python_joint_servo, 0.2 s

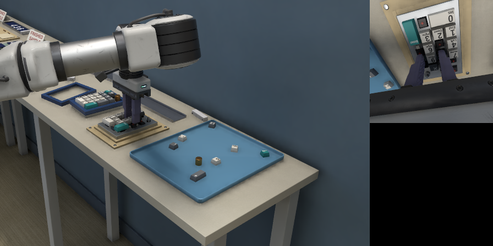R joints 21 99 -103 109 -85 75 -107, 641 252 44, 0 0 -100, -23 97 0, 27. Torso joints 627. Base. Camera 225 -798 593, 43 78 -45, 88 -47 3
arm.servo_j([0.361, 1.731, -1.792, 1.901, -1.483, 1.313, -1.859])
arm.gripper.move(0.027)
torso.move(0.627)
base.move(0.000, 0.000, 0.000)

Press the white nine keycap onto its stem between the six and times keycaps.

arm.gripper.move(0.032)
